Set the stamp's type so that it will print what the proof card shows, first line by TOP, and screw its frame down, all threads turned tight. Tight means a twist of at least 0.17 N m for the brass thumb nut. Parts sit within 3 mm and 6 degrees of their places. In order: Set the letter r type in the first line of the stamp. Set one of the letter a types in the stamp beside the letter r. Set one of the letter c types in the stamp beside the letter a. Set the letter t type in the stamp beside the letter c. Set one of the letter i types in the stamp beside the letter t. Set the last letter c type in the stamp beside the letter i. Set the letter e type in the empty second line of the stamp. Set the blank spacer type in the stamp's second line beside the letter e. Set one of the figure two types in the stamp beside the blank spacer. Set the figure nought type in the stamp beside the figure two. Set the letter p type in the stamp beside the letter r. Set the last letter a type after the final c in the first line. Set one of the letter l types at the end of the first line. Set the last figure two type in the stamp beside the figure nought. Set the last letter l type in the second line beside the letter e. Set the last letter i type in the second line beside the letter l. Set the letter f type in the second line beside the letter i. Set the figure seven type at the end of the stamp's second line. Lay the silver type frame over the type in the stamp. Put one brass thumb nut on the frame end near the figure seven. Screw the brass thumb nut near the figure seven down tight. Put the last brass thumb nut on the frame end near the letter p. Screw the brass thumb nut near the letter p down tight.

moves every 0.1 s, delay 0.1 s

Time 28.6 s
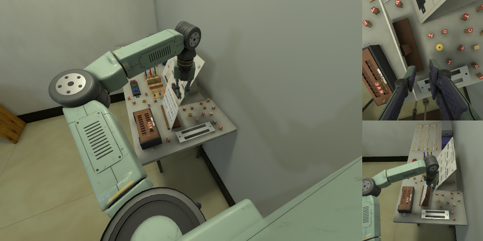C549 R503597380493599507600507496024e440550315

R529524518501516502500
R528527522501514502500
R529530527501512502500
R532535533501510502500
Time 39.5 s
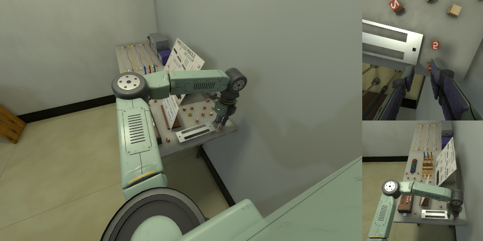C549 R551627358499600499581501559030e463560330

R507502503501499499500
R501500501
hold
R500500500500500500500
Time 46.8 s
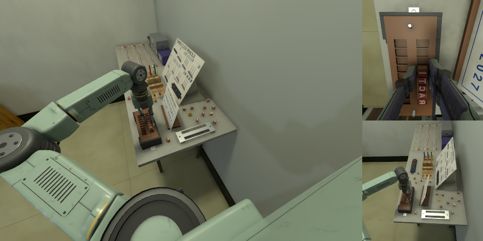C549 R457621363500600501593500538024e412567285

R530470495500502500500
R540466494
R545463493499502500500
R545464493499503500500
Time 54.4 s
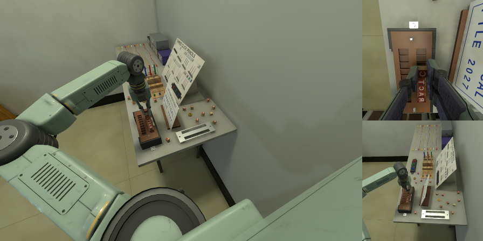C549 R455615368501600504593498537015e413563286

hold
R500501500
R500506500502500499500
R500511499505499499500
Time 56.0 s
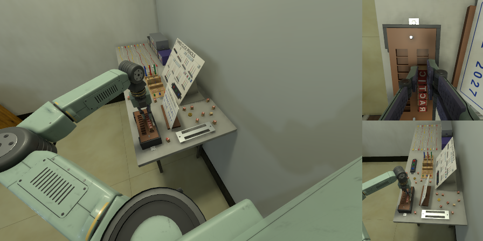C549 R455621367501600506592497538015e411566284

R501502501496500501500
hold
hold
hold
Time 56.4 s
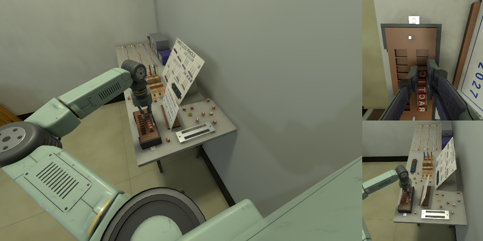C549 R455622367500600501592500538015e413566287

R500500500500500499510
R500500500500500499509
hold
R500500500
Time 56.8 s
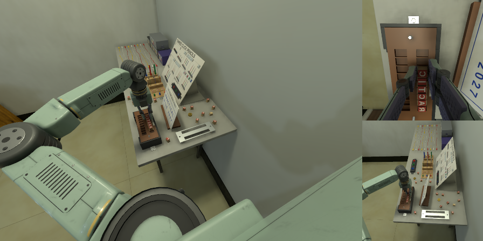C549 R455622367501600501592499538024e413566287

R500494500
R500484500
R499476504500494500506
R497476513500484500500
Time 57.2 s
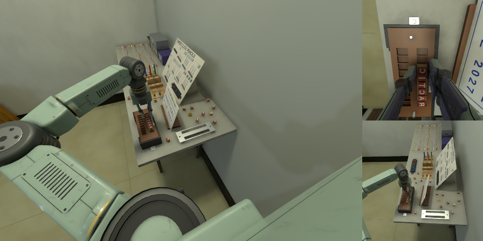C549 R455618367501600501592499539024e413564287

R496483521500474500500
R495494528500466500500e513496522
R495502531499461500500
R495504532500459500500
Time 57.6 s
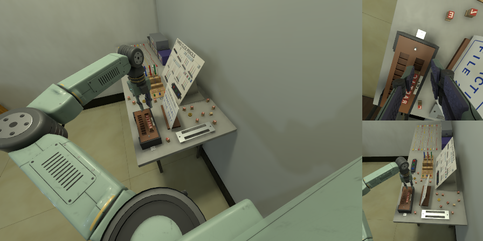C549 R453612377500600501568499573030e417560293

R494504532500460500500
R494504532500460500500
R494507533500459500500
R494509533501459501500
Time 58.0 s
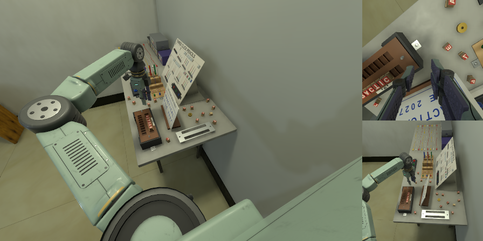C549 R451614391501600500515500599030e424560303

R494514532501459501500
R494521531500460500500
R495527526500467500500
R497529516501481501500
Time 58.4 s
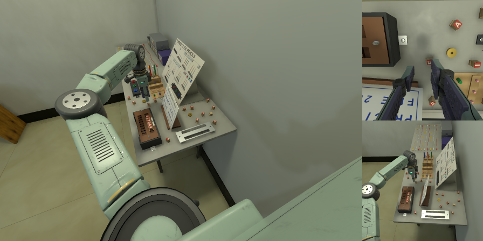C549 R449621404501600499457501590030e434563314

R499522506501491501500
R500511502
hold
hold
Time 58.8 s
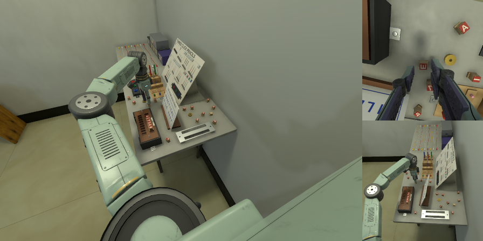C549 R448628407500600500446500584030e437567317

hold
R500507500
R500514500
R499518500
R499515501
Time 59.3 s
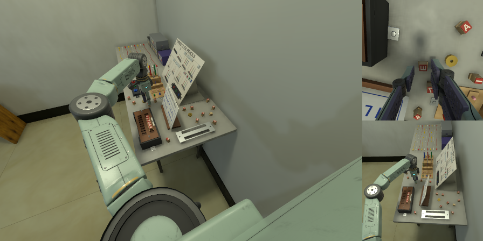C549 R448631407500600500447500585030e437569317

R500509501
hold
R500500500
R500500500500500500470
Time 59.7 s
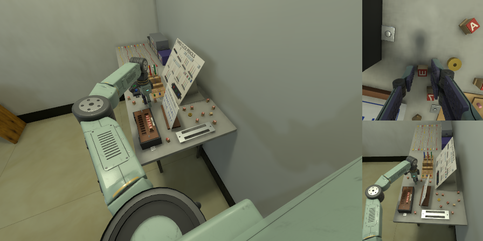C549 R448635407500600500447500585030e437571317

hold
hold
hold
hold
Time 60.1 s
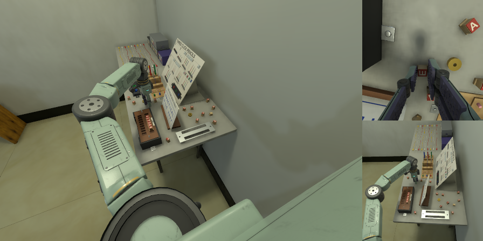C549 R448635407500600500447500585016e437571318

hold
hold
hold
hold
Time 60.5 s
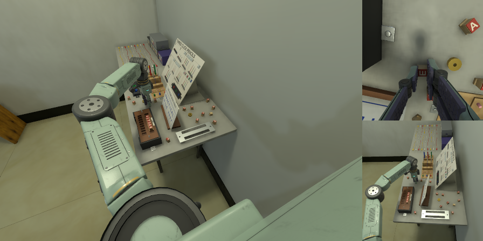C549 R448635407500600500447500585015e437571317

hold
R500490500
R500478500
R500468499
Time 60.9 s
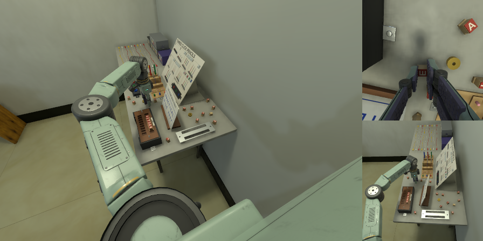C549 R448633407500600500447500585015e437570317

R500465497500503500500
R501466485500514500500
R502470471500526500500
R501479462501534500500
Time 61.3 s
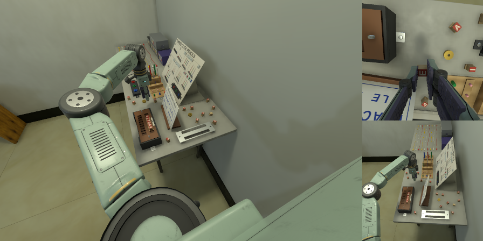C549 R449618403500600501459499591015e435563315

R502488460500537500500e470497466
R502494459499539500500e473500467
R502495459499539500500e476500468
R503495458500539500500
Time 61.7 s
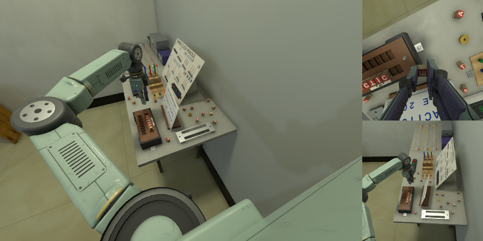C549 R449613386500600502512498599015e423559301

R503495458500538500500
R502495459500538500500
R502495458500539500500
R503498459500538501500
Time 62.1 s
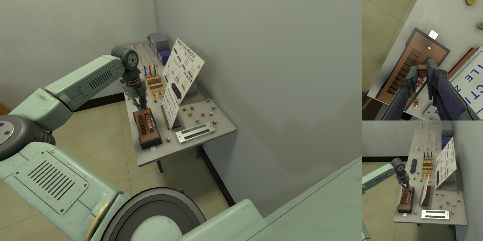C549 R450611368500600504563497577015e414559286

R503502460500537501500
R502510470500528500500
R501515483499516500500
R501513492499508500500
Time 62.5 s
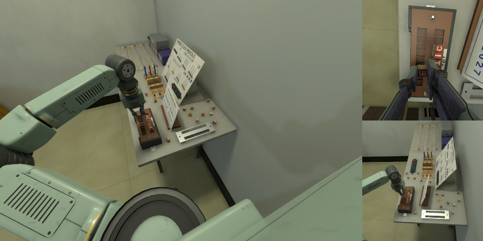C548 R451613354501600504591498541015e408562274

hold
hold
hold
R499506500502499500500
R498511500504499499500
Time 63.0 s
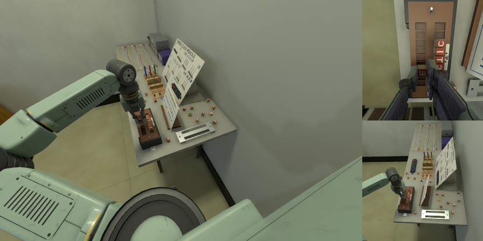C549 R452615353501600504593498537015e407564272

R499513499
R500512499
R500509499
R499505499
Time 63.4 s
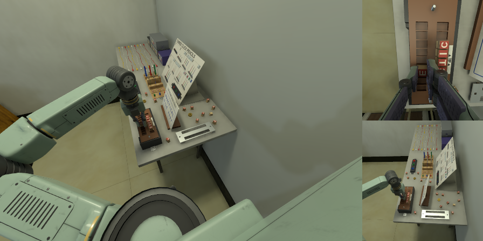C549 R451620352502600507592496538015e406567270

R499502498
R498501498
R499502497
R500502497
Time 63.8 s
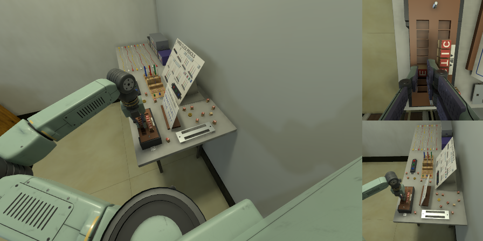C549 R451621352502600507592496538015e406567269

R500502499498500501500
R500502500496500501500
R500503501495500501500
R500503502495500501500
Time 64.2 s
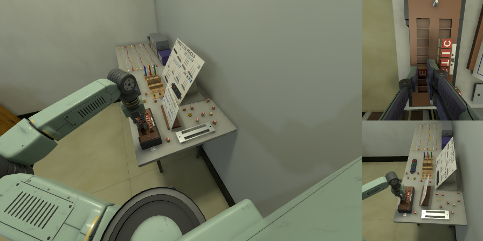C549 R451622352501600505592497538015e406567270

hold
R500501501
R500500500500500500500
hold
R500500500500500500510
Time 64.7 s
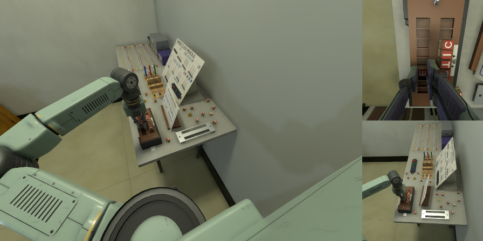C549 R451622352500600501592500538015e407566273

R500500500500500500509
hold
hold
R500499500
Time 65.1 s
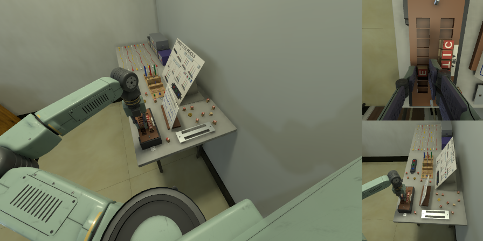C549 R451622352500600500592500538024e407566273

R500490500e501499502
R502480500500500500506
R511476498
R522478494
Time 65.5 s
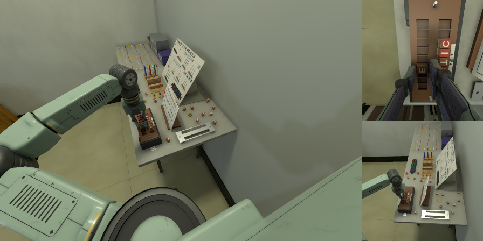C549 R451618352500600500592500538024e407565273

R538490490500501500500
R552502486499502500500
R559508485
R559509486500501500500
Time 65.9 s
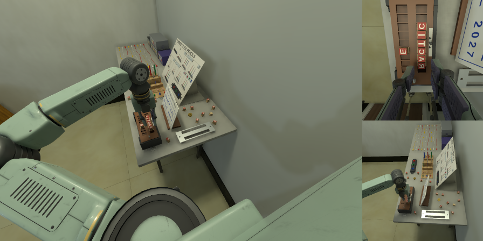C549 R466613348500600500593500537030e410561278

R559509490500502500500
R559509496
R559510506500502499500e530501547
R557510515500502499500e534504548
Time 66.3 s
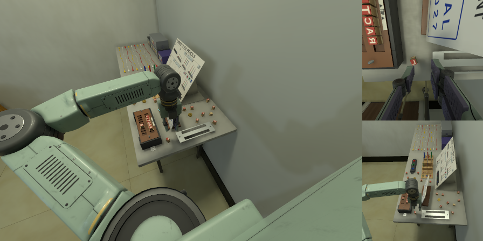C549 R492617344499600500594501535030e418559293

R554510524e539503547
R553510530500502499500e543504545
R548510536e544507540
R544509540501502499500e545507535
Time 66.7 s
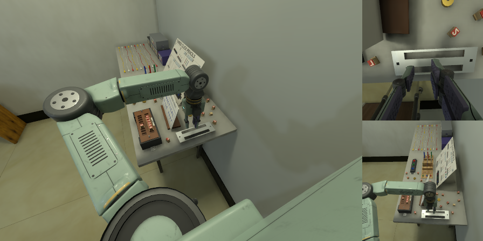C549 R515622353500600499595501532030e434560313

R542509544e547508532
R539509545501501500500e547510528
R537509547501502500500
R533508545
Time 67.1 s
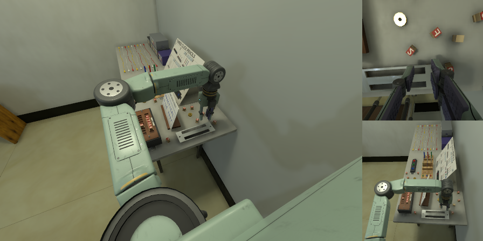C549 R534625371500600499595501530030e455563328

R524506536
R516504526
R507502515
hold
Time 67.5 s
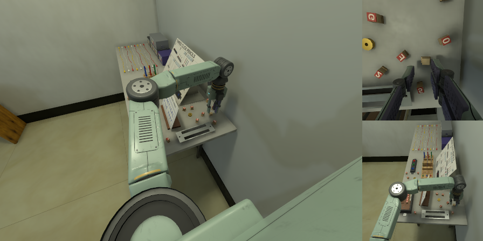C549 R545628386500600499596501529030e471566334

hold
hold
R500500500500501500500
R500500500
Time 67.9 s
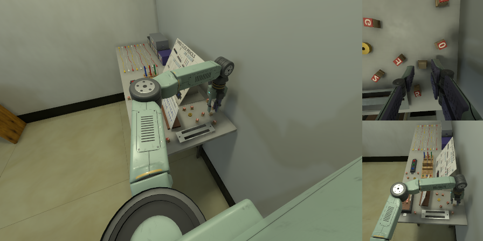C549 R545628387500600500596500529030e472567334

R500504500
R499511501
R499516501
R500516501500501499500
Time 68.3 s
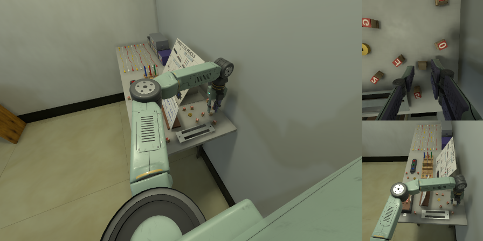C549 R545630387500600500596500528030e472568334

R500512501
hold
R500501500
R500500500500500500470
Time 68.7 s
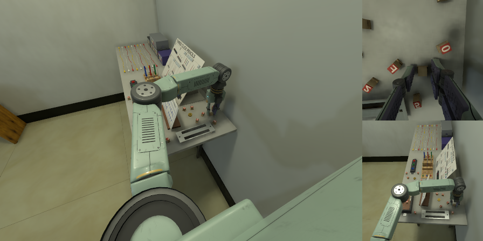C549 R545635388500600500596500527030e472570335

hold
hold
hold
hold
